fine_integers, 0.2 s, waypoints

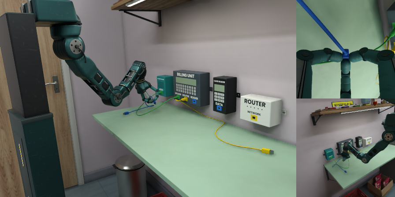R 598 46 79, 38 -38 -84, 9 -89 44, 5, tips 0 -15 137, 13 8 136, -3 2 132. Base. Camera -344 -996 420, 64 74 -22, 75 -66 -6
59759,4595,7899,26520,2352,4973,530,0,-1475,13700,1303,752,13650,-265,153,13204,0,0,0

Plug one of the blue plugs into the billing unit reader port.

60807,1697,8675,25559,3905,6455,0,0,-577,13000,303,-148,12750,-257,148,13289,-1,0,-1
